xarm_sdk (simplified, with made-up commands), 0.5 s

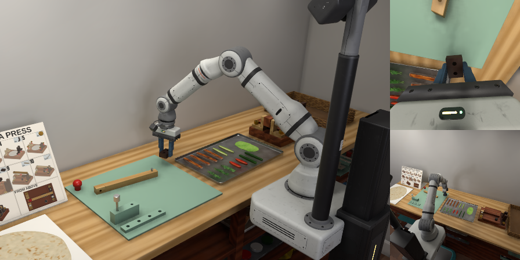R 666 145 60, 0 0 -100, 95 30 1, 35. Base. Camera -612 1223 890, 66 -64 -40, -69 -73 4
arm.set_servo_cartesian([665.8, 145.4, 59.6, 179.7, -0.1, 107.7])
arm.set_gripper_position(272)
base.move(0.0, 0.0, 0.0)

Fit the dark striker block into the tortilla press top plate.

arm.set_servo_cartesian([643.7, 9.8, 106.5, 180.2, -0.1, 104.1])
arm.set_gripper_position(3)
base.move(-0.1, 0.0, 0.0)
